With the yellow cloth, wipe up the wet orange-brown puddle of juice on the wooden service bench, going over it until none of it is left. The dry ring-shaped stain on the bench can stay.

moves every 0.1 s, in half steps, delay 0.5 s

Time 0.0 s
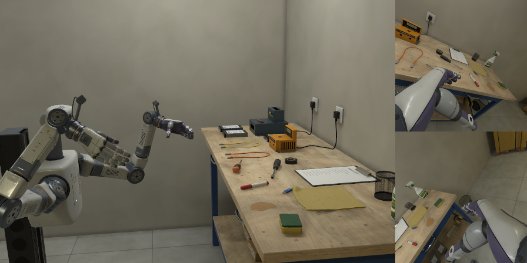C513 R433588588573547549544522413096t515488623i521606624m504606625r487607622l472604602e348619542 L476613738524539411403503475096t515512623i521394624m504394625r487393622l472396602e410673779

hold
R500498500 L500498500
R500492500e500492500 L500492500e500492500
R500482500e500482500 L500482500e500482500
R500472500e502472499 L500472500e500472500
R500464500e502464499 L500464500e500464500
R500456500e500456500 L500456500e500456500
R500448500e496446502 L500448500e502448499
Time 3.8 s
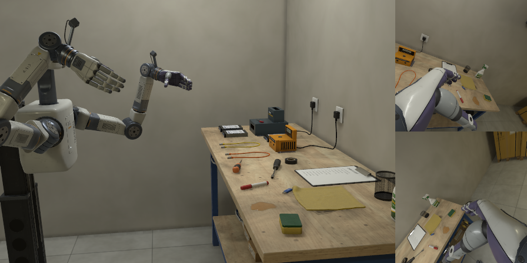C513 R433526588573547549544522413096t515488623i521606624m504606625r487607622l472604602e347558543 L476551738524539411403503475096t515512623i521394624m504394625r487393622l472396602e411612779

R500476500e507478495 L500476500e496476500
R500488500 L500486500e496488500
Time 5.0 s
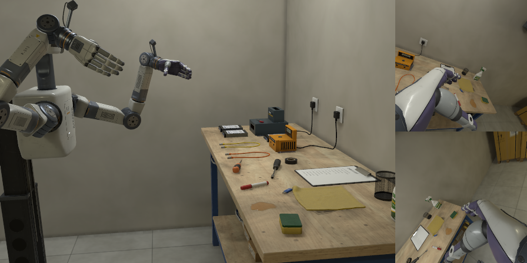C513 R433514588573547549544522413096t515488623i521606624m504606625r487607622l472604602e348545542 L476539738524539411403503475096t515512623i521394624m504394625r487393622l472396602e410599779

B549500499
B556500499
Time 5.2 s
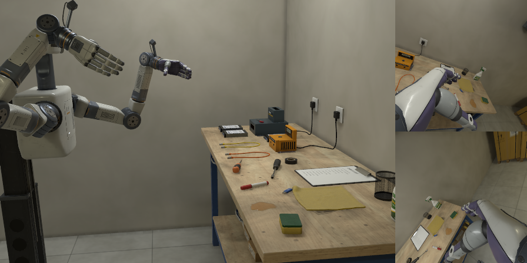C513 R433514588573547549544522413096t515488623i521606624m504606625r487607622l472604602e348545542 L476538738524539411403503475096t515512623i521394624m504394625r487393622l472396602e410599779

B562500499
B567500499
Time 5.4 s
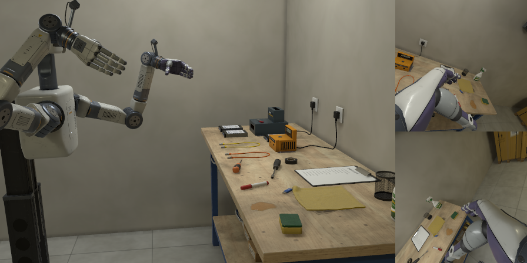C513 R436514588574547549544521413096t515488623i521606624m504606625r487607622l472604602e352545543 L480538738524539411403504475096t515512623i521394624m504394625r487393622l472396602e414599779

B570500499
B571501499
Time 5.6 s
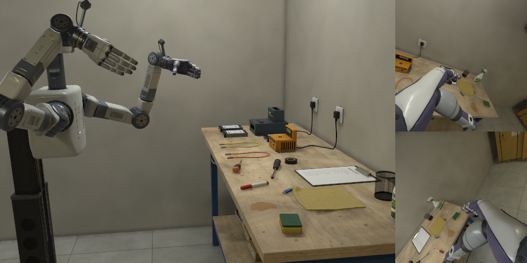C513 R449514589574547549544522413096t515488623i521606624m504606625r487607622l472604602e365545544 L493538739524539411403503475096t515512623i521394624m504394625r487393622l472396602e427599781

B570501499
B568500499
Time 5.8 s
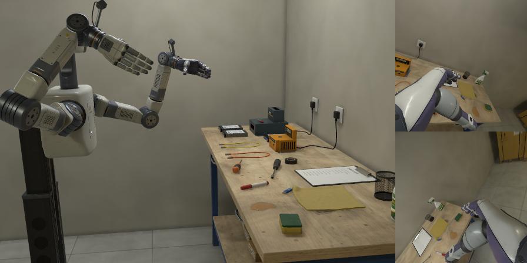C513 R458514590574547549544522413096t515488623i521606624m504606625r487607622l472604602e370545544 L502538740524539411403503475096t515512623i521394624m504394625r487393622l472396602e433599781

B564500499
B560500499
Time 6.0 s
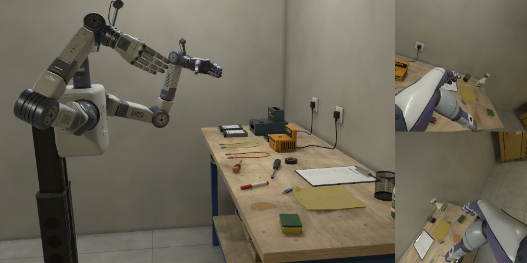C513 R472514591574547549544521413096t515488623i521606624m504606625r487607622l472604602e384545546 L516538741524539411403503476096t515512623i521394624m504394625r487393622l472396602e447599782

B553500499
B546501499
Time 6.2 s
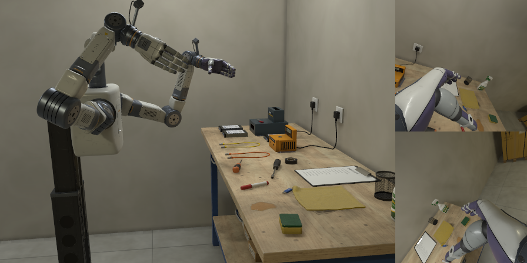C513 R488514592574547548544522413096t515488623i521606624m504606625r487607622l472604602e399545547 L532539742524539411403503476096t515512623i521394624m504394625r487393622l472396602e462599784

B537501499
B527500499
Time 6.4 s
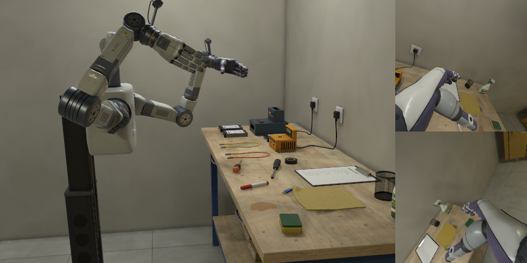C513 R502514594574547548543522413096t515488623i521606624m504606625r487607622l472604602e413545548 L546539743523539411403503476096t515512623i521394624m504394625r487393622l472396602e477599785

B516500500
hold
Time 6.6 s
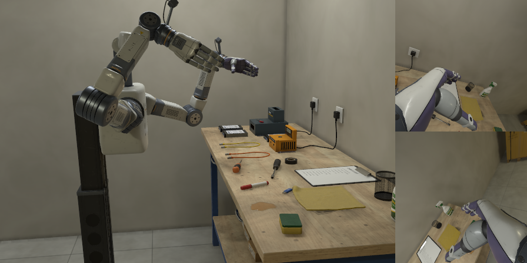C513 R514514594574547548543522412096t515488623i521606624m504606625r487607622l472604602e425545549 L559539744523539411403503476096t515512623i521394624m504394625r487393622l472396602e490599786

hold
hold
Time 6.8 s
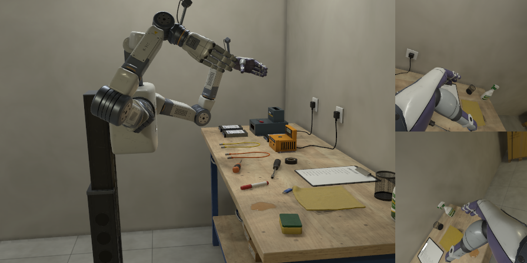C513 R524515595574547548543522412096t515488623i521606624m504606625r487607622l472604602e435545550 L569539745523539411403503476096t515512623i521394624m504394625r487393622l472396602e500599787

hold
hold
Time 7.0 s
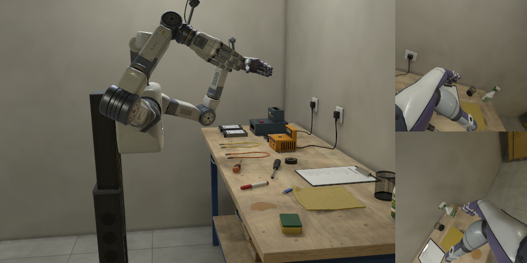C513 R529514596574547548543522412096t515488623i521606624m504606625r487607622l472604602e443545551 L574539745523539411403503476096t515512623i521394624m504394625r487393622l472396602e508599787

hold
hold
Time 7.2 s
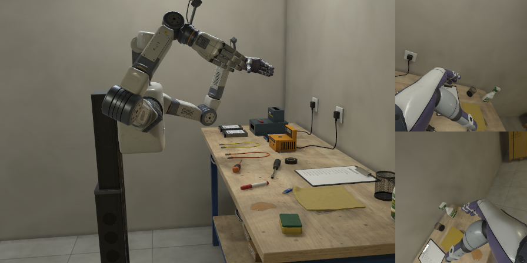C513 R529514596574547548543522412096t515488623i521606624m504606625r487607622l472604602e443545551 L574539745523539411403503476096t515512623i521394624m504394625r487393622l472396602e508599787

hold
hold
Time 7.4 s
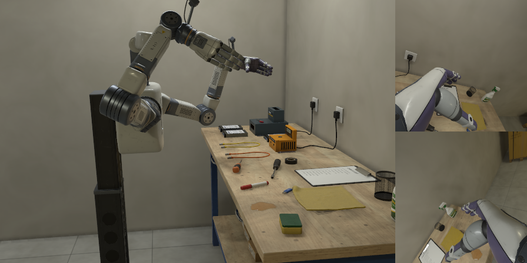C513 R527514596574547548543521412096t515488623i521606624m504606625r487607622l472604602e443545551 L572538745523539411403503476096t515512623i521394624m504394625r487393622l472396602e507599787

R500500500
R507502495
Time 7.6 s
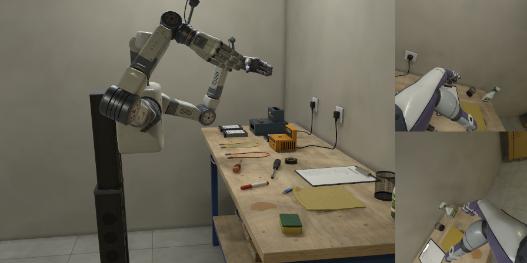C513 R528514596574547548543522412096t515488623i521606624m504606625r487607622l472604602e443545551 L573538745523539411403503476096t515512623i521394624m504394625r487393622l472396602e507599787

R515504485502500499500
R524508474504502498500
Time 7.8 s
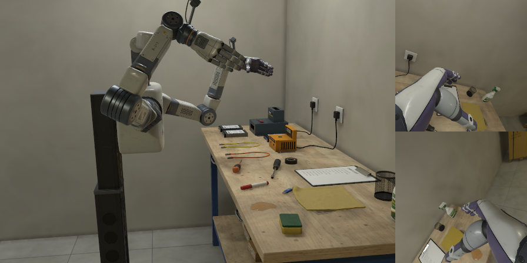C513 R528514596574547548543522412096t515488623i521606624m504606625r487607622l472604602e443545551 L573539745523539411403503476096t515512623i521394624m504394625r487393622l472396602e508599787

R532512464505502496500
R543518453505502496500
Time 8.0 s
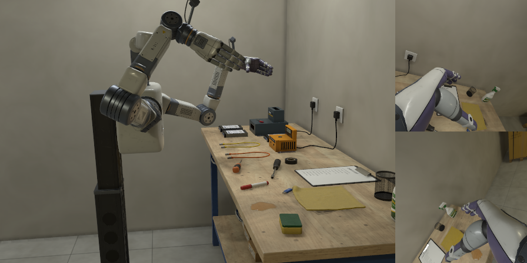C513 R528514596574547548543522412096t515488623i521606624m504606625r487607622l472604602e443545551 L573538745523539411403503476096t515512623i521394624m504394625r487393622l472396602e508599787

R555526445505502496500
R565534439505504498500
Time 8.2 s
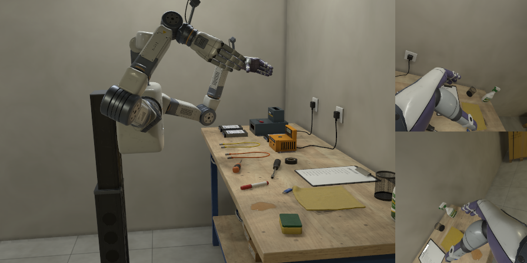C513 R529514595574547548543522412096t515488623i521606624m504606625r487607622l472604602e443546551 L573538745523539411403503476096t515512623i521394624m504394625r487393622l472396602e508599787

R575548436504506498500
R583560435504506500500
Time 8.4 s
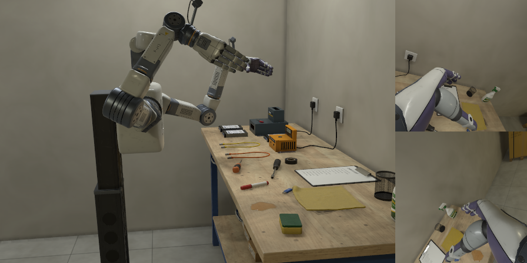C513 R532515592575545548543523412096t515488623i521606624m504606625r487607622l472604602e446549550 L573538745523539411403503476096t515512623i521394624m504394625r487393622l472396602e508599787

R593578437503506503500
R601594442502506505500e573590512
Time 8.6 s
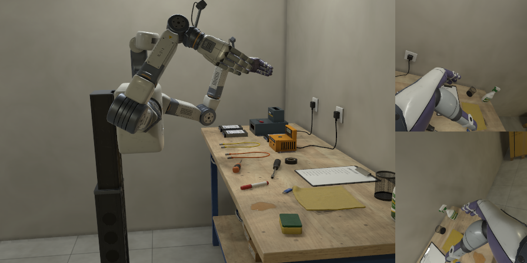C513 R535517588575544549543523413096t515488623i521606624m504606625r487607622l472604602e447551549 L573538745523539411403503476096t515512623i521394624m504394625r487393622l472396602e508599787

R608608452499506507500e580596522
R612622466498506510500e587600534
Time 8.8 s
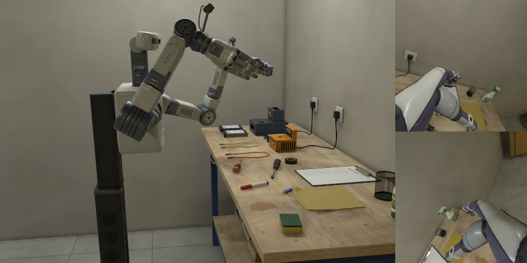C513 R542520582576543549542524413096t515488623i521606624m504606625r487607622l472604602e452557548 L573538745523539411403503476096t515512623i521394624m504394625r487393622l472396602e508599787

R615636482495504513500e585598543
R615646502492502517500e582598553
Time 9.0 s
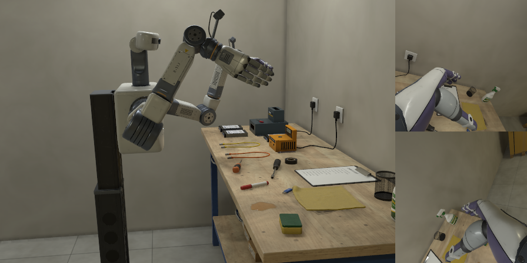C513 R550526576577542548541526412096t515488623i521606624m504606625r487607622l472604602e458564548 L573538745523539411403503476096t515512623i521394624m504394625r487393622l472396602e508599787

R613654524488500518500e583594564
R608654546487498519500e581590576
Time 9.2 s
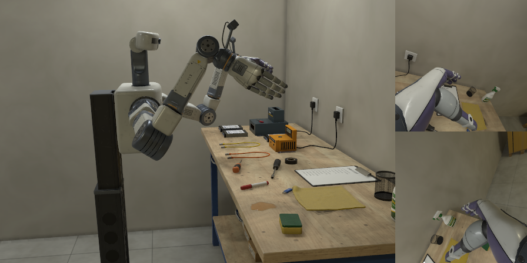C513 R559535570577543547539527412096t515488623i521606624m504606625r487607622l472604602e464572549 L573538745523539411403503476096t515512623i521394624m504394625r487393622l472396602e508598787

R603654566483494521500e577586584
R592648584480492520500e571578591
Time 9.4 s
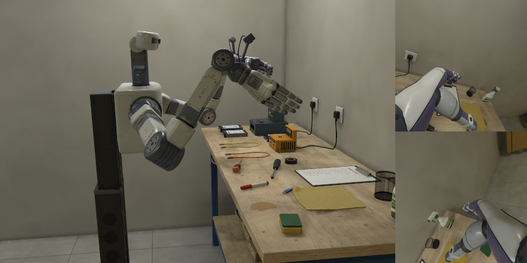C513 R570547567576546546537528411096t515488623i521606624m504606625r487607622l472604602e473581552 L573538745523539411403503476096t515512623i521394624m504394625r487393622l472396602e507598787

R582640602477488521500e565570598
R573630616476486519500e559564603
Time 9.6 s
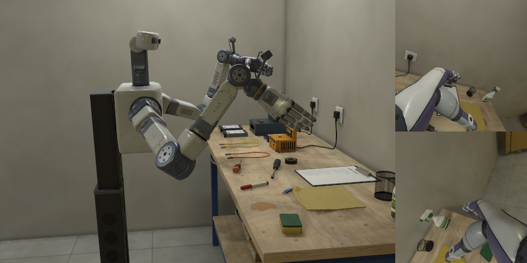C513 R583565568572553544535527410096t515488623i521606624m504606625r487607622l472604602e484595559 L573538745523539411403503476096t515512623i521394624m504394625r487393622l472396602e508599787

R561614624475484518500e552554604
R550600629474484516500e544546601
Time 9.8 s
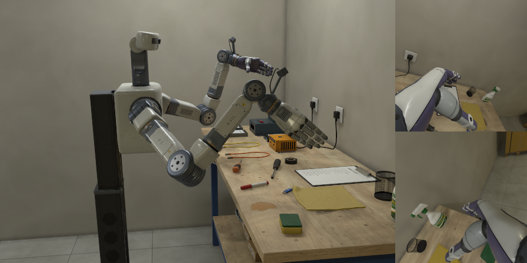C513 R591576572569558543535525410096t515488623i521606624m504606625r487607622l472604602e488599563 L573538745523539411403503476096t515512623i521394624m504394625r487393622l472396602e508599787

R539586629473482514500e537540599
R532572626474482511500e531532596
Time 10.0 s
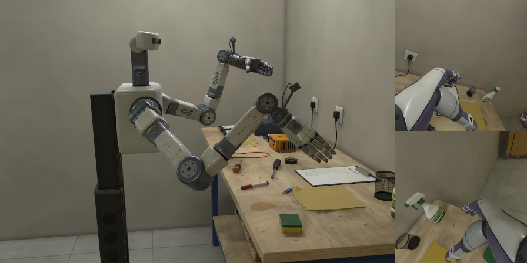C513 R601594583562568540537521409096t515488623i521606624m504606625r487607622l472604602e498610576 L573538745523539411403503476096t515512623i521394624m504394625r487393622l472396602e508598787

R523558617477482508500e524526588
R516546611479484507500e518520580
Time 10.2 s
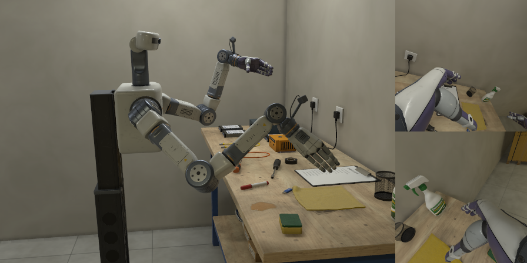C513 R606603591557573538539517410096t515488623i521606624m504606625r487607622l472604602e501613581 L573538745523539411403503476096t515512623i521394624m504394625r487393622l472396602e508598787

R510534598483486505500e514514571
R507526584485488505500e511510559
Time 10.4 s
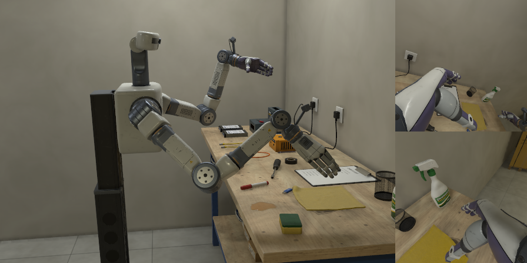C513 R610612603551579535544511411096t515488623i521606624m504606625r487607622l472604602e505617591 L573538745523539411403503476096t515512623i521394624m504394625r487393622l472396602e508599787

R505518566487490501500e507508545
R503512547490492502500e504506533
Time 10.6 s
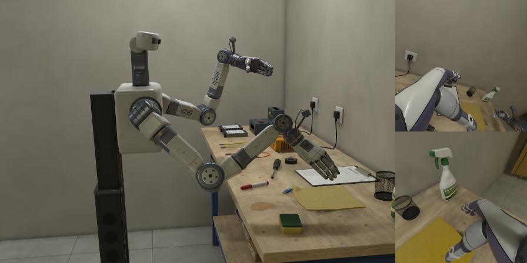C513 R613619615546583531549506413096t515488623i521606624m504606625r487607622l472604602e508621600 L573538745523539411403503476096t515512623i521394624m504394625r487393622l472396602e508599787

R502506530494494501500
hold
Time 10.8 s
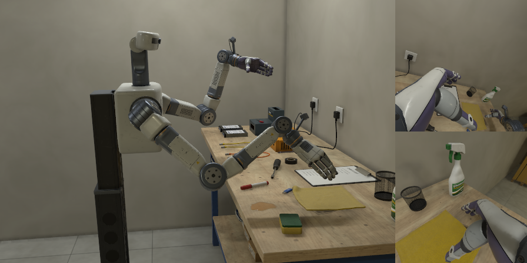C513 R614624625542586528553501415096t515488623i521606624m504606625r487607622l472604602e510623608 L573538745523539411403503476096t515512623i521394624m504394625r487393622l472396602e508598787

R500502504
hold
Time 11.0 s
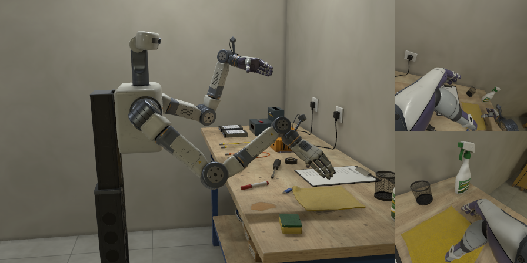C513 R614626633540588525557497418096t515488623i521606624m504606625r487607622l472604602e511624614 L573538745523539411403503476096t515512623i521394624m504394625r487393622l472396602e508598787

hold
hold
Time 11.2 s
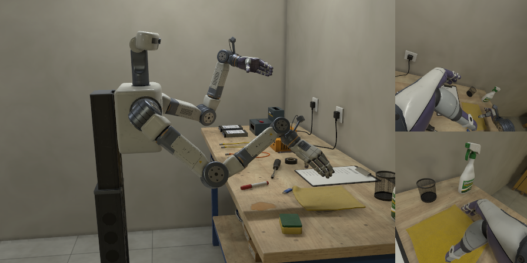C513 R615627638539589523559495419096t515488623i521606624m504606625r487607622l472604602e512624619 L573538745523539411403503476096t515512623i521394624m504394625r487393622l472396602e508599787

R505518498
R514538496
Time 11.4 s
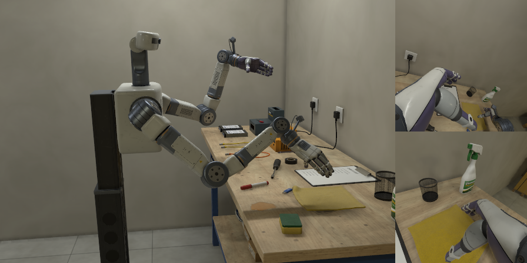C513 R615627638539589523559494420096t515488623i521606624m504606625r487607622l472604602e512624619 L573538745523539411403503476096t515512623i521394624m504394625r487393622l472396602e508599787

R523564497
R529574496
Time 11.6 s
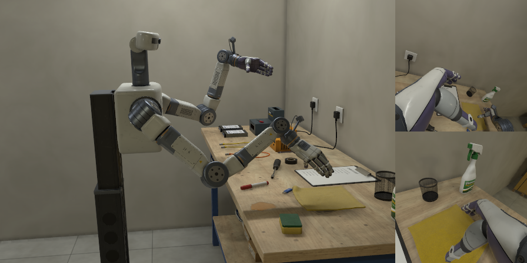C513 R615627638539589523559494420096t515488623i521606624m504606625r487607622l472604602e512624619 L573538745523539411403503476096t515512623i521394624m504394625r487393622l472396602e508599787

R531584495500502500500
R526580495
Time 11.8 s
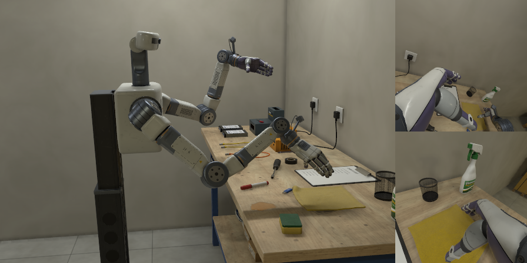C513 R615627638539589523559494420096t515488623i521606624m504606625r487607622l472604602e512624619 L573538745523539411403503476096t515512623i521394624m504394625r487393622l472396602e508599787

R519568498
R508552499
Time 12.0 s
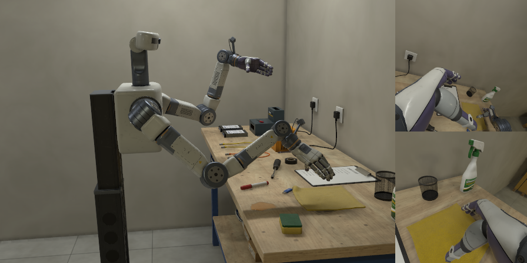C513 R616632638539589523559494420096t515488623i521606624m504606625r487607622l472604602e512625619 L573538745523539411403503476096t515512623i521394624m504394625r487393622l472396602e508599787

R502540499
R500532500
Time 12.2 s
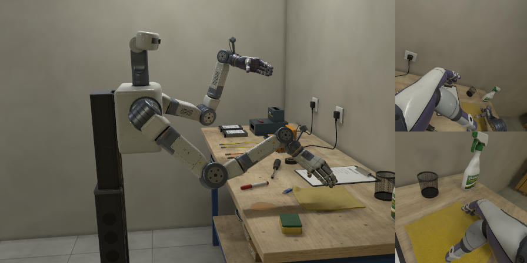C513 R619639637539589523559495420096t515488623i521606624m504606625r487607622l472604602e511626620 L573538745523539411403503476096t515512623i521394624m504394625r487393622l472396602e508599787

R500520500
hold
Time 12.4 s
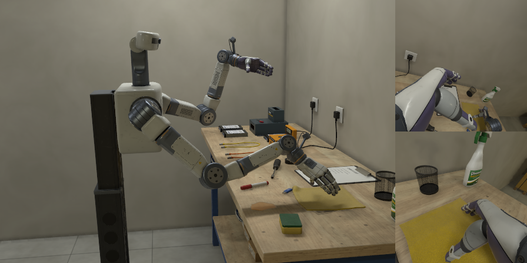C513 R622647637539589523559495419096t515488623i521606624m504606625r487607622l472604602e511626621 L573538745523539411403503476096t515512623i521394624m504394625r487393622l472396602e508599787

hold
hold
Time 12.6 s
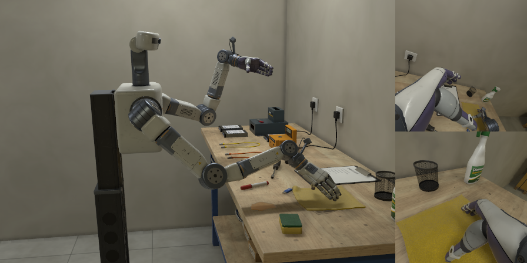C513 R622651637539589522559495419096t515488623i521606624m504606625r487607622l472604602e510627622 L573538745523539411403503476096t515512623i521394624m504394625r487393622l472396602e508599787

R500508500t500505501i500495501m500494500r499493500l500496502
R500512500t500512501i500488501m500488500r499487500l500491505
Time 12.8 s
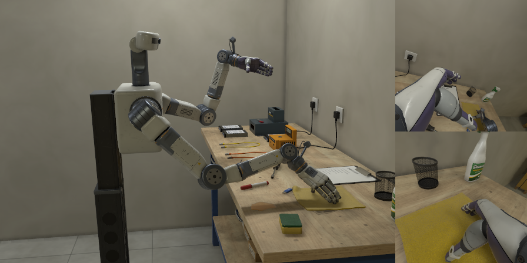C513 R622654637539589522559494419096t515488623i521606624m504606625r488607621l472604602e510628622 L573538745523539411403503476096t515512623i521394624m504394625r487393622l472396602e508599787

Rt500512501i500486501m500488500r499486501
Rt499503501i500497500m500500501r499491501l500496502
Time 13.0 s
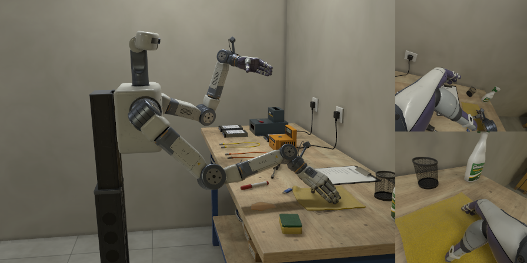C513 R622654637540589522559494419096t515488623i521606624m504606625r488608621l472604602e510628622 L573538745523539411403503476096t515512623i521394624m504394625r487393622l472396602e508599787

Rt500516501i500494501m500497500r499490501l501495502
Rt500529500i500488501m500492500r499490501
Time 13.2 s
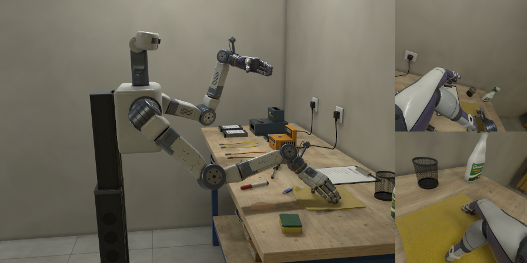C513 R622654637540589522559494419096t515488623i521606624m504606625r488607621l472604602e510628622 L573538745523539411403503476096t515512623i521394624m504394625r487393622l472396602e508599787

Rt501538496i499481500m500488499
Rt500529495i499485499m500490499r499492501l500497501
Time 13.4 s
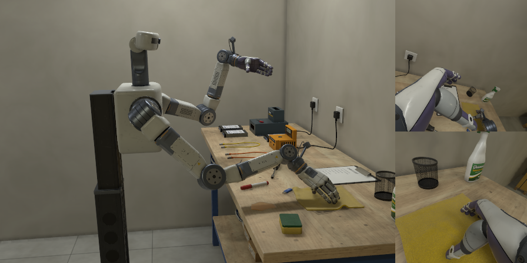C513 R623654637540589522559493419088t516494624i521597626m504599625r489602620l472599605e510628622 L573538745523539411403503476096t515512623i521394624m504394625r487393622l472396602e508599787

Rt501519494i500484497m500485499r499482501l500487501
Rt500506498m500484499r498476501l500482501
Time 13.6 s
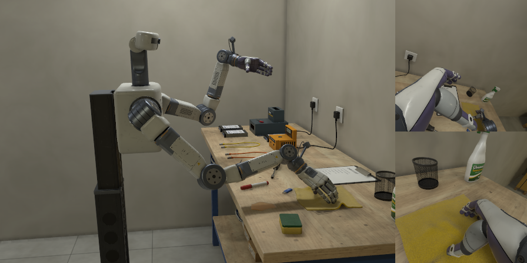C513 R622654637540589522559493419084t516497625i521594626m504598626r489600621l472596607e510628622 L573538745523539411403503476096t515512623i521394624m504394625r487393622l472396602e508599787

Rt499499501r498497501l500484500
Rt500507498i500491498m500489499r498497500l500490500
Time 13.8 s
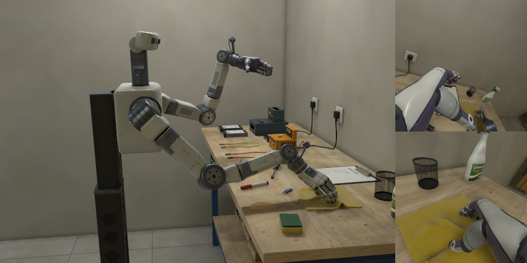C513 R622654637540589522559493419058t516515626i521585627m504592625r489596621l473593608e510628622 L573538745523539411403503476096t515512623i521394624m504394625r487393622l472396602e508599787

Rt501516494i500488498m500490499r499496500l500493500
Rt502517493i500488498m500491499r499496500l500495500
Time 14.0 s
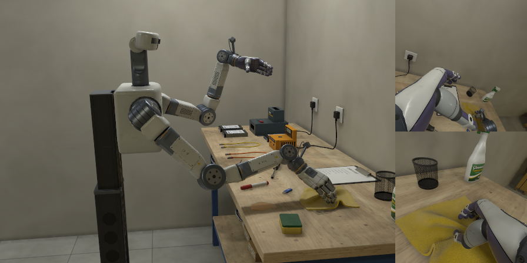C513 R623654637540589521559493419027t517536621i520573625m504584625r489594621l473588609e510628622 L573538745523539411403503476096t515512623i521394624m504394625r487393622l472396602e508599787

Rt501514494i500490497m500493498l500494500
Rt501513494i499488496m500494499r499495500l500495500
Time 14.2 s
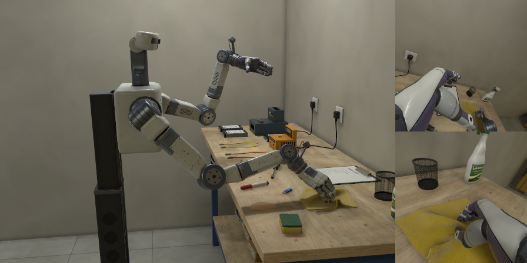C513 R623653637541589521559492419017t517538621i521566624m504573624r489584622l473575609e510628622 L573538745523539411403503476096t515512623i521394624m504394625r487393622l472396602e508599787

Rt501514494m500495499l500495500
Ri499487496
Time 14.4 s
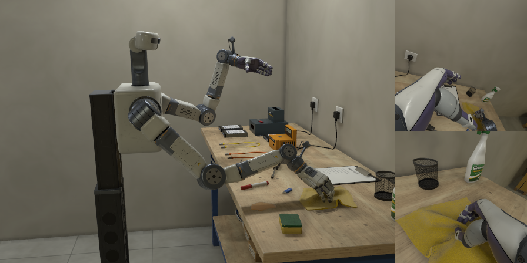C513 R622654637540589521559492419006t517543619i521561623m504568624r489586621l473571609e510628622 L573538745523539411403503476096t515512623i521394624m504394625r487393622l472396602e508599787

Rt502515493m500496499l500497500
Rt502515493i500486496m500495499
